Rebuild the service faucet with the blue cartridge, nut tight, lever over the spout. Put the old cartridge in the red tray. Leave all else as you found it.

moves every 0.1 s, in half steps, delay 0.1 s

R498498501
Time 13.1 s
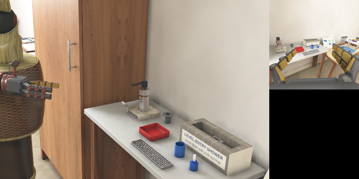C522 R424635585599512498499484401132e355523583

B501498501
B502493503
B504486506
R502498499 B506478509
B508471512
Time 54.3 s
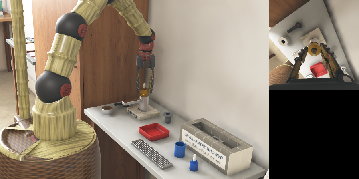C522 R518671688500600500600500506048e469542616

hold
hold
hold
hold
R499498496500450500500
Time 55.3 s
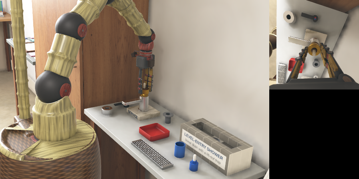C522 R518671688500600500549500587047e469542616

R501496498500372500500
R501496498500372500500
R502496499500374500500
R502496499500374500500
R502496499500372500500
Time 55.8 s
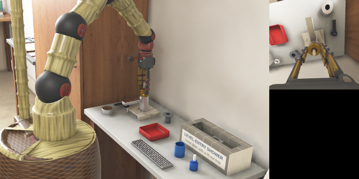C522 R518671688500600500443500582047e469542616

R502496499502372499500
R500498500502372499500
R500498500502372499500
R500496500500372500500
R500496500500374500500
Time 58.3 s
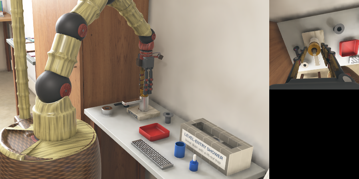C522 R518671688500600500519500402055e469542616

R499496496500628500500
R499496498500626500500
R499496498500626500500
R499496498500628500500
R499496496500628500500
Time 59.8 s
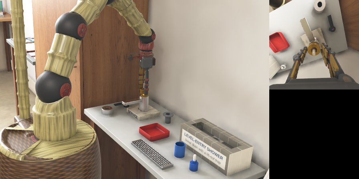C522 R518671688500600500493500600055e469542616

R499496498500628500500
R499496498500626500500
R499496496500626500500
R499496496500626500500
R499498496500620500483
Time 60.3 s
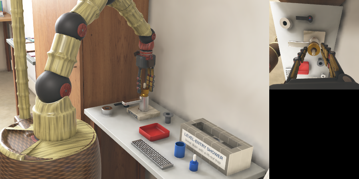C522 R519671688500600500587500549055e469543616

R499496498502578499500
hold
R497496497500504500500
hold
hold
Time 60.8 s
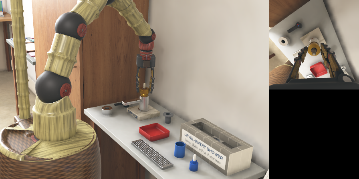C522 R518671688500600500600500506050e469543616

hold
hold
hold
Re508494512
Re508494512
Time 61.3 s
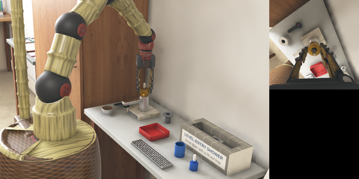C522 R518671688500600500600500506047e469543616

hold
R499496498502492499500
R499496498502450499500
R501496498500404500500
R501496498500378500500
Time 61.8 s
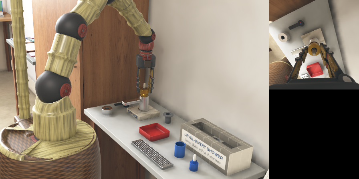C522 R518671688500600500592500538047e469542616

R501496498502374499500
R501496498502374499500
R501496498500374500500
R499496498502372499500
R500496500502372499500
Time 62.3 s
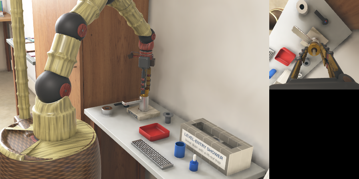C522 R518670688500600500517500598047e469542616

R500496500502372499500
R500496500502372499500
R500496500502374499500
R500496500500374500500
R500496500500372500500
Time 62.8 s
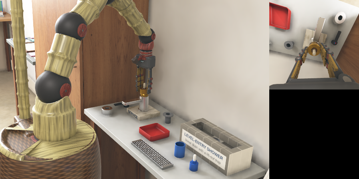C522 R518670688500600500413501549047e469542616

R500496500502372501500
R500496500502372501500
R500496500502374501500
R500496500501374502500
R498496499500372500500
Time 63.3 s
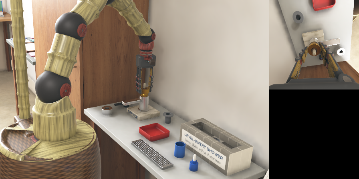C522 R518670688500600500418500443047e469542616

R498496499500372500500
R498496499500374500500
R499494498501374502500
R499492498501372502500
R499490498500372500500
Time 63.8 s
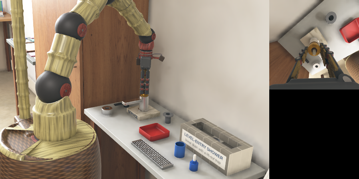C522 R518670688500600500517500401047e469542616

R499490498500380500500
R499492496502422499500
Re510496514
R499496496
R499496498500500500500
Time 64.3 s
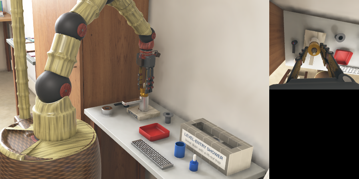C522 R518669688500600500567500426047e469542615

hold
R499486496
R499472496
R499452496
R499436496
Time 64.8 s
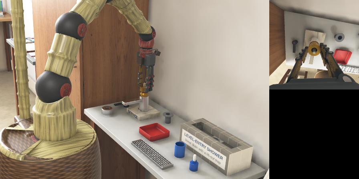C522 R518666688500600500567500426047e468541615

R493432490
R487440477
R474466456
R465492440
R454526424498502501500
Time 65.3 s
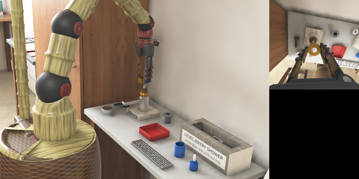C522 R515654682500600501567500426047e463533608

R451548421
R454568424
R460578431500502500500
R461588434
R465592440
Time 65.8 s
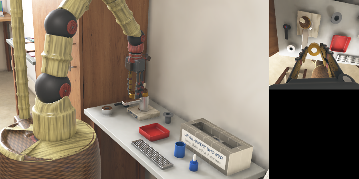C522 R503673662500600500566500425047e459531601

R467594445500502500500
R471590452
R479582465
R487570477
R494552487
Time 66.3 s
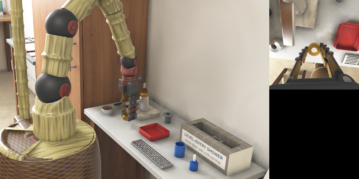C522 R497694653500600500565500424047e462537605

R498534492
R499516496
R499508496500500500511
hold
R499498498
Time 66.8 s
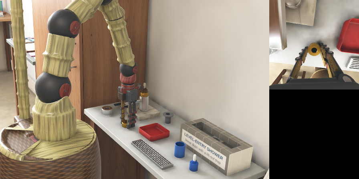C522 R496702652500600500565500424048e466542609

hold
hold
hold
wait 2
R499486498
R499472498
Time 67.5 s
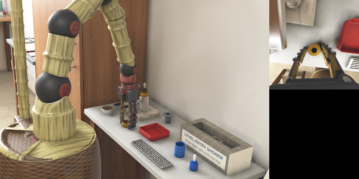C522 R496702652500600500565500424058e466542609

R500448500503502497500
R501428504504502493468
R507406515510504484500
R514396525515508474500
R523392541521510466500
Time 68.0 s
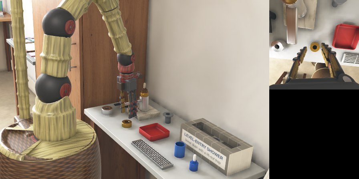C522 R498683655511599507563498422057e455531598

R528398556526512461500
R535410573529512458500
R538422583531512457500
R544434589530512460500
R545448587529510464500
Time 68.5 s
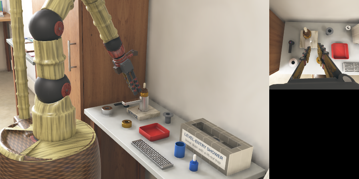C522 R507661674546585526554497416026e442530588

R542472571523508472500
R537496554517506480500
R533514532509504487500
R524522516
R516518504
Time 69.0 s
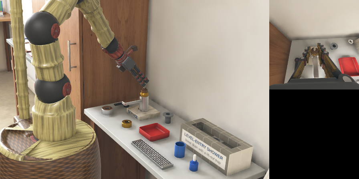C522 R515660687559573533549499413026e442540590

R508510500502500499474
R503502497
hold
hold
hold
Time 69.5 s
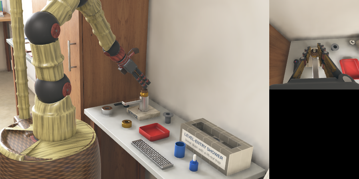C522 R517662687560573534549500413025e443542592

hold
hold
hold
hold
hold
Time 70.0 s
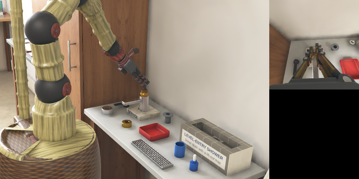C522 R517662688560573534549500413010e443543592

hold
hold
R499490498
R499484498
R499472496
R500464492
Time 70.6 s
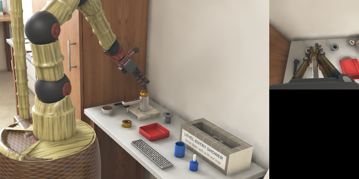C522 R517661688560573534549500413009e443542592

R502462480500502500500
R506466465500506500500
R509482441500508500500
R514494421500512500500
R515510404500514500500
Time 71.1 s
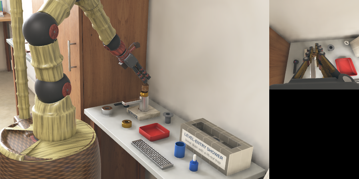C522 R518654679561573532546500411009e441536583

R517516397500516500500
R516528395498516501500
R519534396498516501500
R517542399498516501500
R516546401500518500500
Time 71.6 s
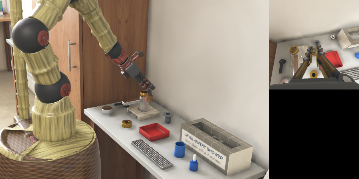C522 R523660656564573524535500406009e438538574

R513548406499516498500
R513548412499514498500
R510544430499512498500
R508538450500510500500
R503528470
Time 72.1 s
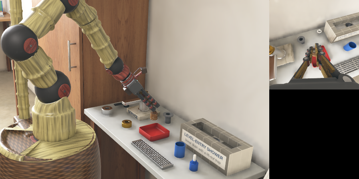C522 R527673633567573516522501403009e437546568

R502518485
R500506494
hold
hold
R499494498500502500500
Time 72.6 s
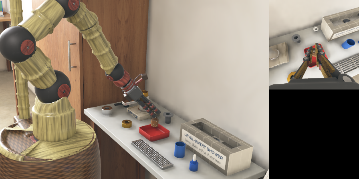C522 R527677630567573515521500402009e437548568

R499496498
hold
hold
hold
R499504496
R499514496
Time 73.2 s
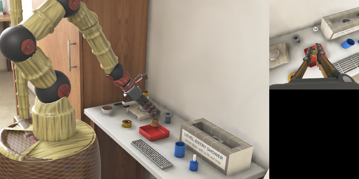C522 R527677630567573514520500402009e437548568

R499530496502500499500e515518516
R499540496502500501500e522518525
R501542498e523516527
R501530498e520512523
R499518496e515506516
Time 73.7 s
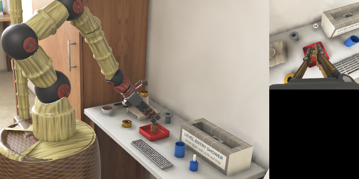C522 R528686630566573514520501402009e442552573

R497508497502500499511e510502512
Re506502506
hold
hold
hold
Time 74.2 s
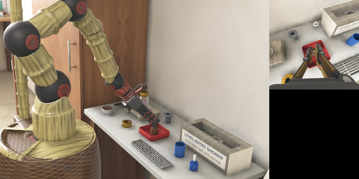C522 R527688630567573515520502402009e443552574

hold
hold
hold
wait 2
R496488495
R492478494
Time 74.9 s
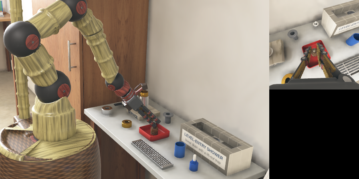C522 R527688630567573515520502402020e443552574

R485460492
R483450484500502500500
R492446467499508502500
R504454444499514504520
R524470420499520504500
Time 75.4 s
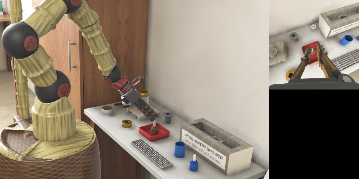C522 R525677624566574512516502401020e438542569

R540488398499526504500
R553498386499530502500
R558502380499532502500
R557502376499532502500
R557502376498532501500
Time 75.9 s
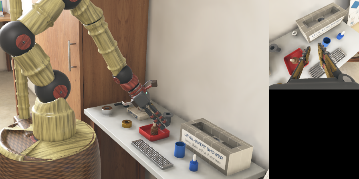C522 R538677596564576496491502400038e441540565

R557502376498532499500
R555502379498532499500
R550502391498530499500
R543500408498526499500
R532500432498520499500
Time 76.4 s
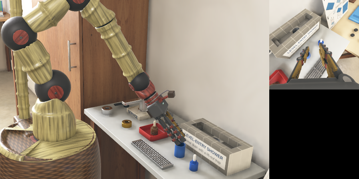C522 R550678570561577481469501405040e448541563

R520498454498512499500
R508498479498506499500
hold
R498498499
hold
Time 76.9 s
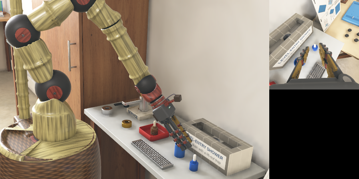C522 R554678562560576475462500408040e452542563

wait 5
R498498501
hold
hold
hold
R503504495500500500485
R510514493
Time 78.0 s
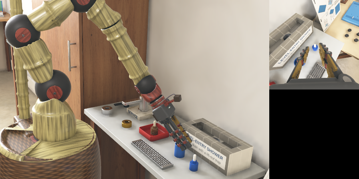C522 R554678562560576475462500408040e453542563

R521528487500502500500
R528536483
R528538481
R524532484
R515520489
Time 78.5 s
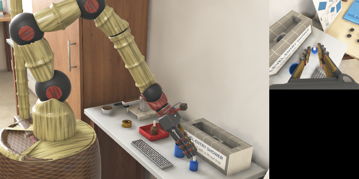C522 R560687559559576474461500408025e459548563

R506510494499500498475
R502500499
hold
R500496500
hold
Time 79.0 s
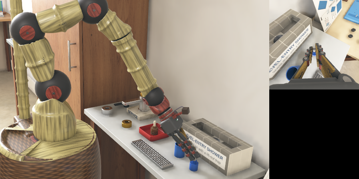C522 R562689558560576474461500408010e462551563

hold
hold
hold
R498488499
R498478501
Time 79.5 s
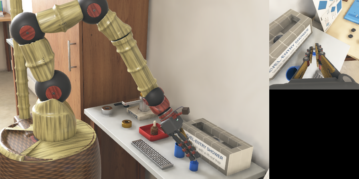C522 R562689558560576474461500408009e462552563

R496464507500498500500
R491452519501496502500
R484440538501492502500
R479436556501488502500
R473438577501482504500
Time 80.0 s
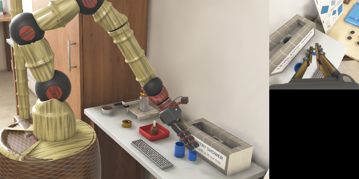C522 R560679564561576477465500406009e458544563

R469440591502480506500
R466444596502478506500
R465448598501478504500
R464456601503478503500
R464464603503478503500
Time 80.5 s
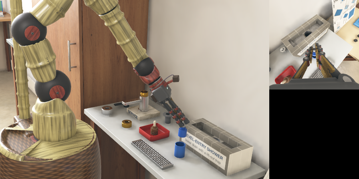C522 R551664590561578489483499401009e448530567

R463474605502476501500
R462482608501476502500
R460486610502476501500
R462486610503476503500
R462486610502476501500
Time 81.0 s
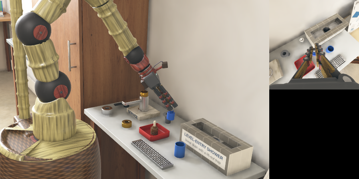C522 R542659615562579500501500400009e446527570

R462484610502476501500
R460486608502478499500
R462486608502478499500
R462486610504476499500
R462484608504476501500
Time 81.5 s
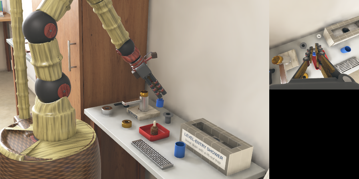C522 R532656646560579514522500402009e445526579

R462484608504476499500
R462484608501478498500
R462486608501478498500
R461486606503478497500
R464492596503478497500
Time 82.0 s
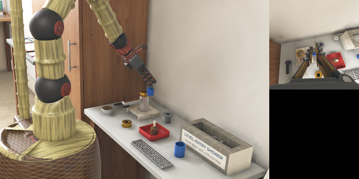C522 R522653674558577525540500408009e445527589

R470496580503482497500
R479504556502486499500
R488508535502492499500
R494510514502496499500
R496508501
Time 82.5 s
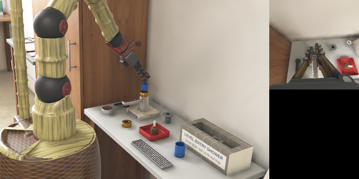C522 R517655688556576532549500413009e446530596

hold
R499498496
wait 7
R499496496
hold
hold
R501498496
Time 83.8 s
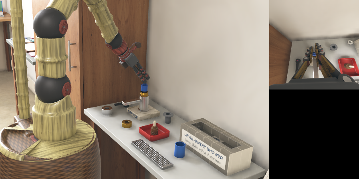C522 R517656687556576532549501413009e446531596

R501502496
R501506496
R499506496502498499500
R499506496
R499508496
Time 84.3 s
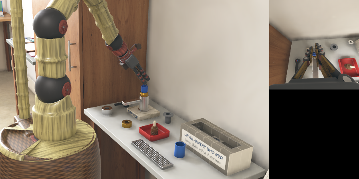C522 R517658687556576533550501413009e446532596

R499508496
R499510496
R499508496
R499508496
R499506496
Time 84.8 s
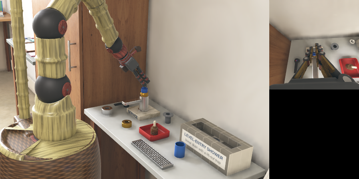C522 R517661687556576533550501413009e447534597

R499508496
R499506496500500500511
hold
hold
hold
